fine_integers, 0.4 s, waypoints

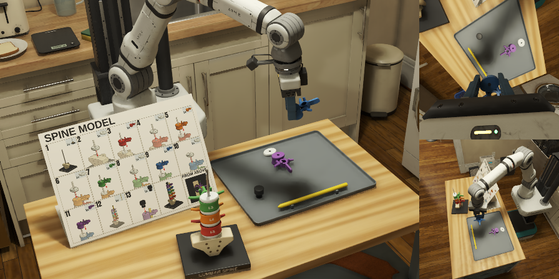R 581 288 1100, 0 8 -100, -93 38 3, 40. Base. Camera 1769 -372 1893, -79 29 -54, 38 92 -6
58064,28762,109951,-17300,25707,1081,4016,0,0,0

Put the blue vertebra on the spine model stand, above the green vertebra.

60305,21313,113432,-21987,20833,-565,3020,3,2,0
